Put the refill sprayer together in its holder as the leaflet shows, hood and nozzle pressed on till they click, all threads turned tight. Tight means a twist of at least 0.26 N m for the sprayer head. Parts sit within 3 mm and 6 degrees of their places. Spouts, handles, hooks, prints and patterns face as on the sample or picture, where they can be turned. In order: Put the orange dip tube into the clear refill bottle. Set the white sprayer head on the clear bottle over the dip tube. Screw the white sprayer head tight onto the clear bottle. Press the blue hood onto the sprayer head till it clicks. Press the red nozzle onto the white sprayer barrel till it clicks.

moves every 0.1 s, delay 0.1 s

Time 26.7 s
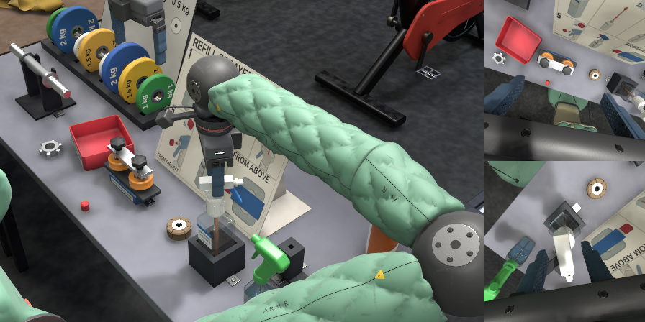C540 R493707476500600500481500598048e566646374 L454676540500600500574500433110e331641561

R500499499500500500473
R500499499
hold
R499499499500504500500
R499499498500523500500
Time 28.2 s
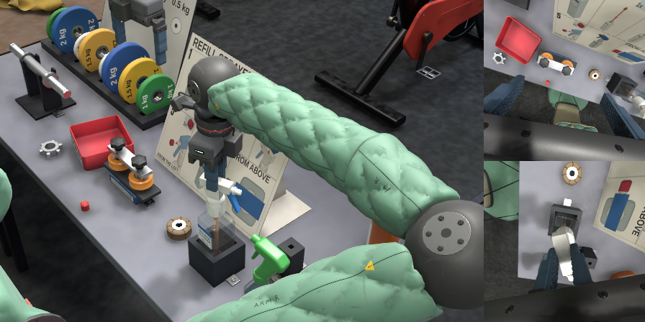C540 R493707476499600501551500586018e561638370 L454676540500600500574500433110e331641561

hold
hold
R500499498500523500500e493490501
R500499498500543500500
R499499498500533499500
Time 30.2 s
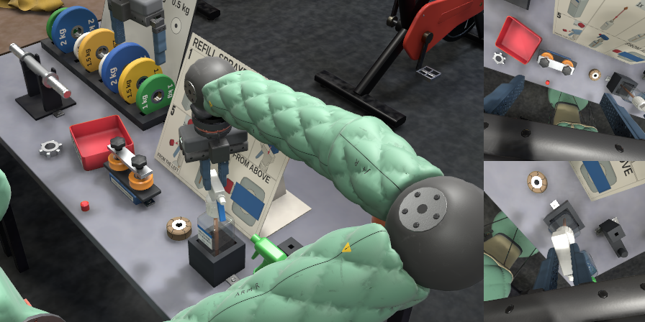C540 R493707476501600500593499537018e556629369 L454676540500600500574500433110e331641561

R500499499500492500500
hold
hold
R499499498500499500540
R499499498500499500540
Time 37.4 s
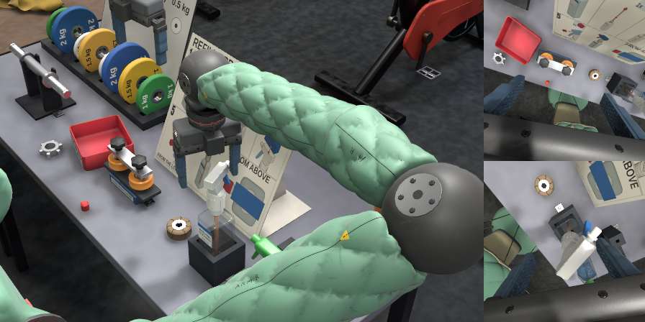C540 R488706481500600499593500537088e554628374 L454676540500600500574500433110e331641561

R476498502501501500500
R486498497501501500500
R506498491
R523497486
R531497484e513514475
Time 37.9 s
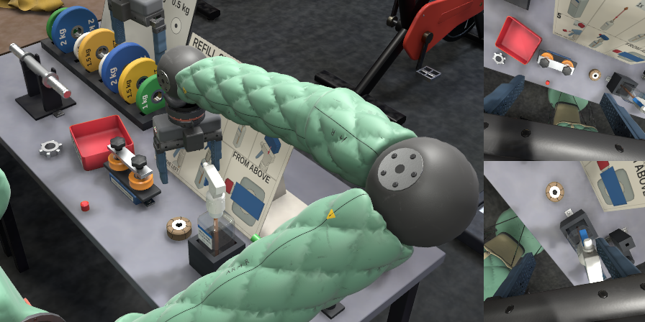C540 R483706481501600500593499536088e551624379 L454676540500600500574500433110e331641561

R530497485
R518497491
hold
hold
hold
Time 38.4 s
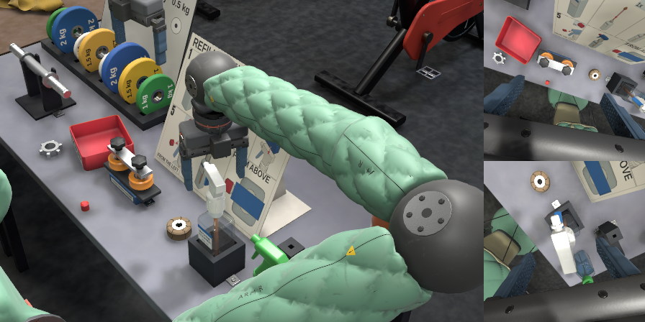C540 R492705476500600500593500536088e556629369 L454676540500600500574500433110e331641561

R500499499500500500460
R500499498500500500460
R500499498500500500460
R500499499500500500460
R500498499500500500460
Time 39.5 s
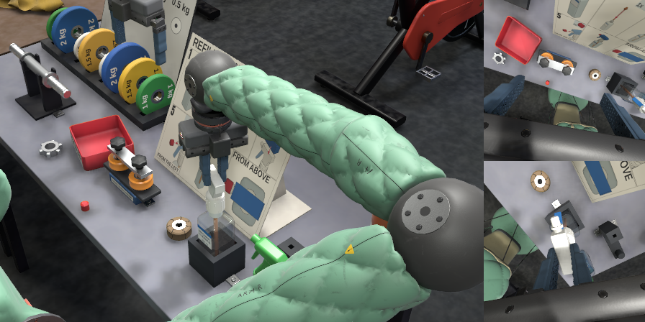C540 R492705476500600500593500536018e556629369 L454676540500600500574500433110e331641561

R500499499500485500500
R501499499501470500500e510515507
R501499499501464500500
R500499499500466500500
R500497499500478500500
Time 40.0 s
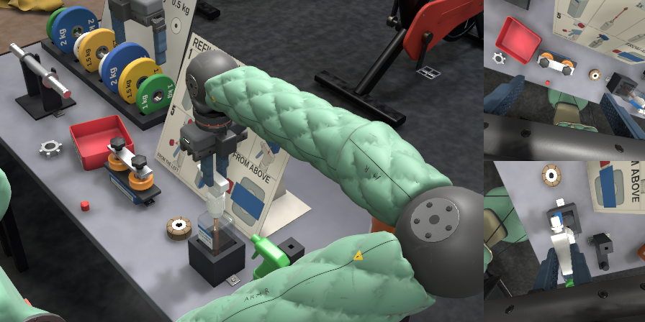C540 R493705476500600500575500567018e559634370 L454676540500600500574500433110e331641561

R500496499501496500500
R500496498501520500500e492490499
R499497498500541500500e487481498
R499498499500550500500
R500499499500552499500e484478499
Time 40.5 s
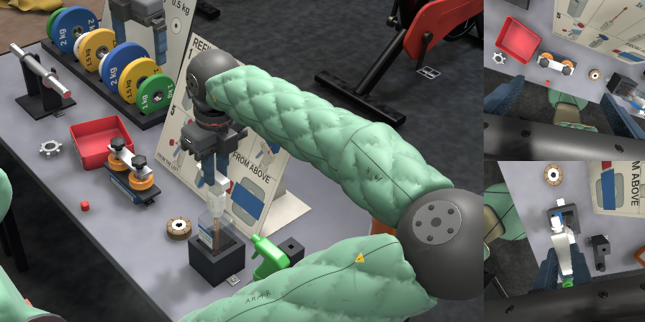C540 R493704476500600500581500558018e558632369 L454676540500600500574500433110e331641561

R500499499500552499500
R500498499500552500500e481476499
R500498499500552500500
R500498499500552500500e478475500
R500499498500551500500
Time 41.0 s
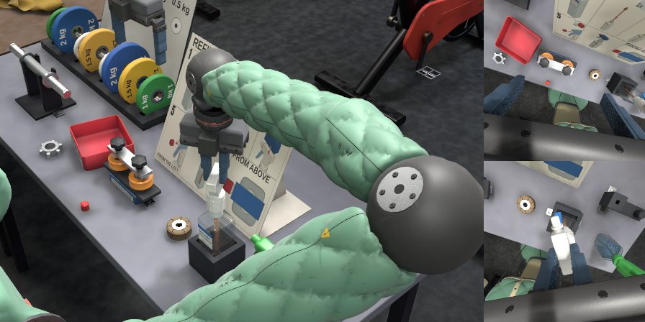C540 R493704476500600500594500465018e547619367 L454676540500600500574500433110e331641561

R500498498500551500500e474474501
R500499498500551499500
R499498499500551499500
R499499499500551500500e466473504
R500498499500550500500
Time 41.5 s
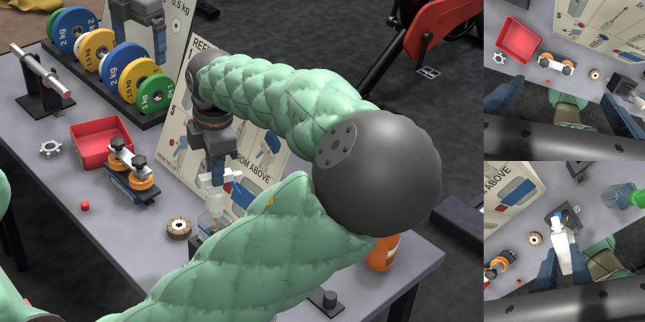C540 R493704476500600500525499403018e532604365 L454676540500600500574500433110e331641561

R501498498500537500500e484488505
R500499498500522500500e505503505
R501501498500510500500e515510506
R501502498e515511507
R500502499e515511507
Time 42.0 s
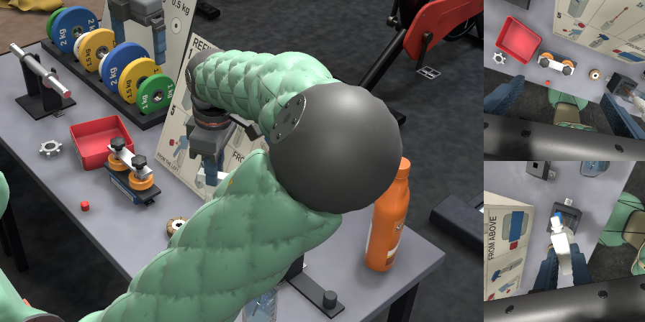C540 R493704476500600500467499406018e525598365 L454676540500600500574500433110e332641561

R499502499e514511508
Re511508507
hold
R500502498
hold
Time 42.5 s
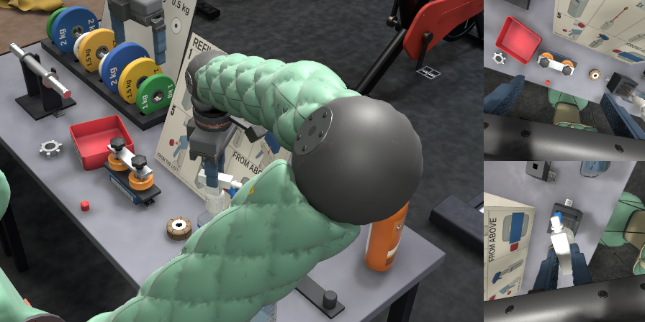C540 R493705476500600500467500406018e529601365 L454676540500600500574500433110e331641561

hold
hold
R499502499500521500500
R499502499500542500500
R499501498500551500500
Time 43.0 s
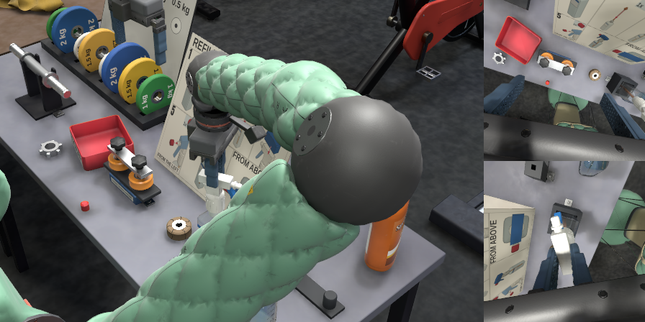C540 R493705476500600500457500410018e527600365 L454676540500600500574500433110e331641561

R499501498500547500500
R500501499500529500500
R500501499500510501500
R501501499500502501500
hold
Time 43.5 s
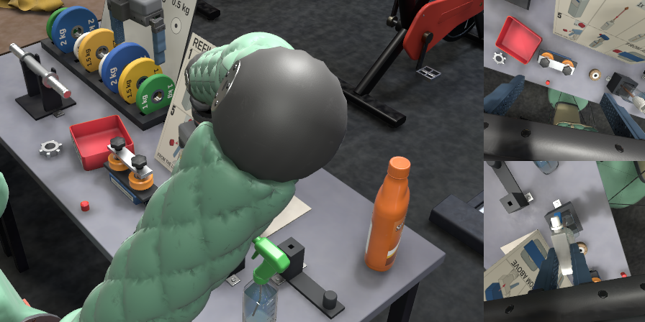C540 R493705476500600500411500454018e512590366 L453676540500600500574500433110e331641561

hold
R499501498500500500540
R499501498500500500540
R500501498500500500540
R500501499500500500540
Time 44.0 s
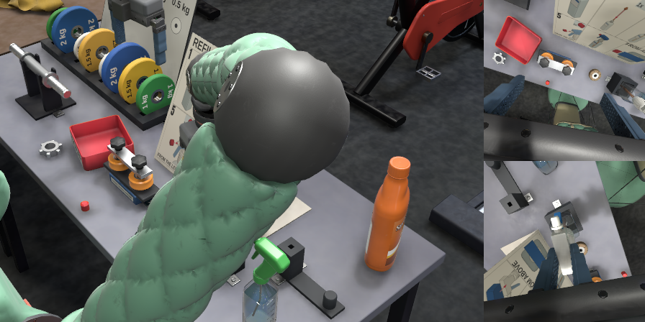C540 R493705476500600500411500454021e511590366 L454676540500600500574500433110e331641561

R500499499500499500540
R500498498500499500530
hold
hold
R499499501
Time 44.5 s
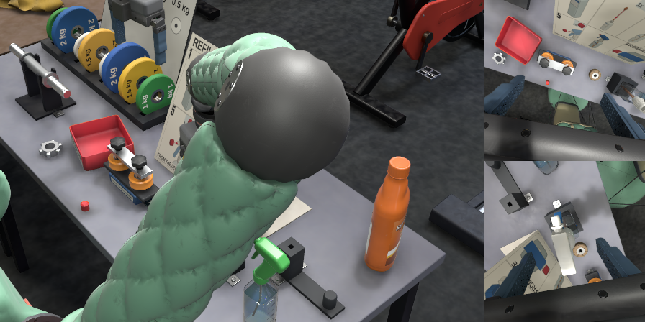C540 R493705476500600500411500454088e511590366 L454676540500600500574500433110e331641561

R495500514500499500500e515509521
R493500528500497500500e520513534
R505501538500496501500
R519499541501496501500
R535499529501497500500
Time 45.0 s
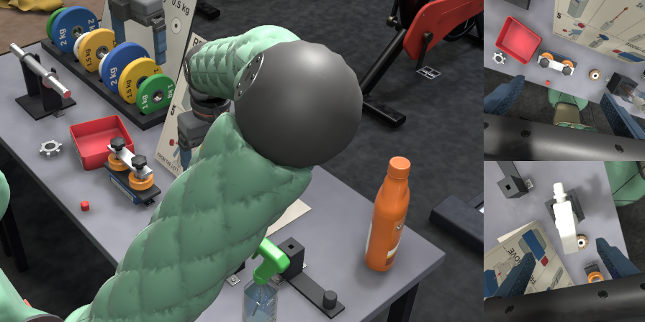C540 R492706487500600499413499451088e516594377 L454676540500600500574500433110e331641561

R546499512501497499500e526519508
R544498488500497500500e544530485
R535498469500496500500e554539468
R520499458501496500500e548538460
R504499454501496500500e534531459
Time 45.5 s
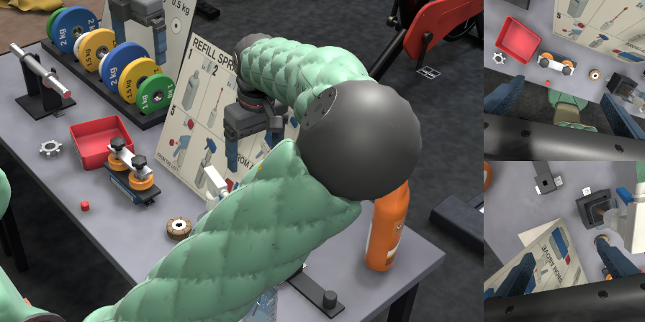C540 R512706490499600500416499445088e534606372 L454676540500600500574500433110e332641561

R483498459500497499500e515516471
R467499469499497499500e500502486
R456499487499496500500e492491507
R452499503499496500500
R459499522500496500500
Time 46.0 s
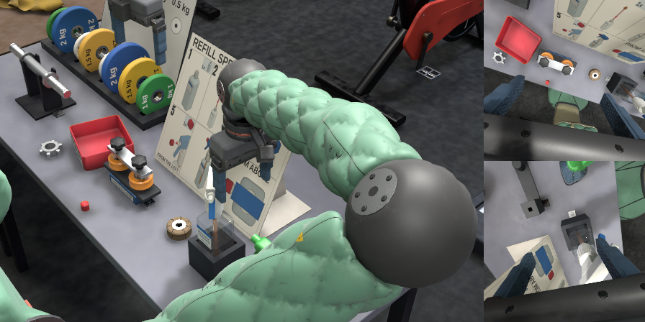C540 R503706472500600500420500439088e540612358 L454676539500600500574500433110e331641561

R470500536500496501500
R489500543500497501500
R507499543500497501500
R526499534500496501500
R539500521501496501500
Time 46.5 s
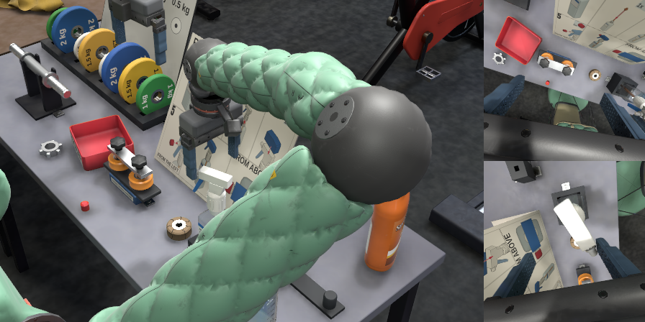C540 R492706491500600499425500434088e535608380 L454676540500600500574500433110e331641561

R544500501501497500500
R542499483501497499500
R530499468501496499500e515512468
R515499458501496499500e511509462
R494499456500496499500e506505466
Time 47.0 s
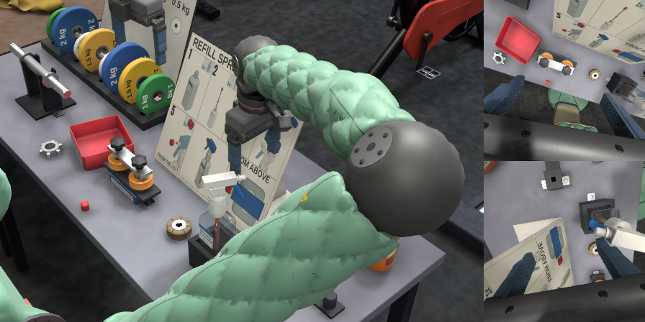C540 R512707490499600500429499429088e544615372 L454676540500600500574500433110e331641561

R480499461500496500500e501502475
R483499476e500501489
R493498491
hold
hold
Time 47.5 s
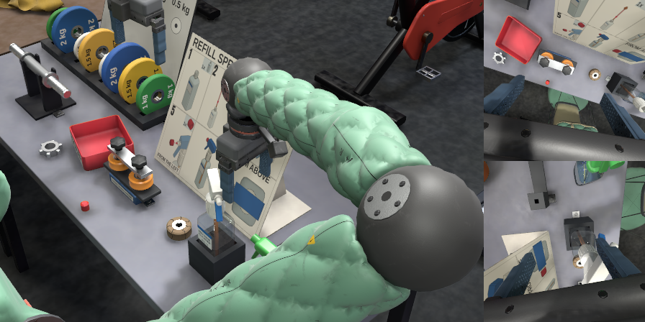C540 R507707474500600501433500426088e545616359 L454676540500600500574500433110e331641561

R479499498500499500500
R459499498500497500500
R454499511500496500500
R462499528500496500500
R479500541500497500500
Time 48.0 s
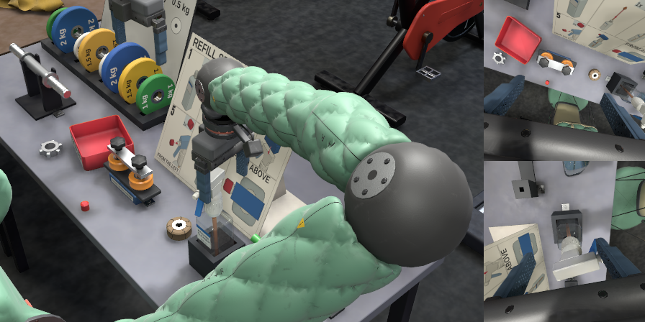C540 R494707476500600500435500424088e541612365 L454676539500600500574500433110e331641561

R496500545500497501500
R517500540500496501500
R532499529501496500500e510513522
R541498510501497500500e514515502
R543498493501497500500e518516487
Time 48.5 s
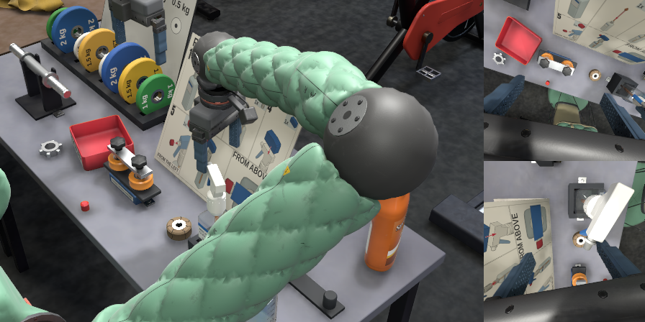C540 R496708497500600499441499419088e540613385 L454676540500600500574500433110e332641561

R536498476501496500500
R525499464500496500500
R505500456500496500500
R487499456500496499500
R469498467500496499500
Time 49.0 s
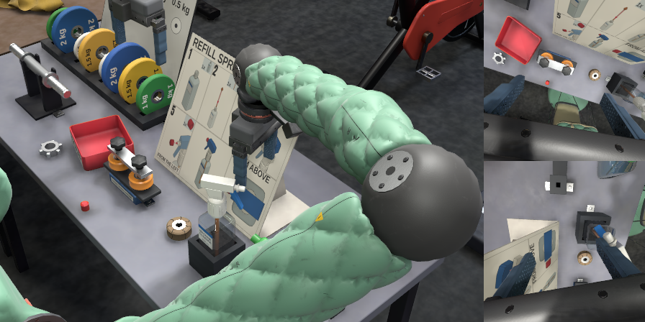C540 R511708484499600500446500416088e548619367 L454676540500600500574500433110e331641561

R457498481499496500500e490490505
R454499501499496500500e486485526
R459500519500497500500e486487541
R473500529500497501500e491493545
R486500530500496501500e495499540
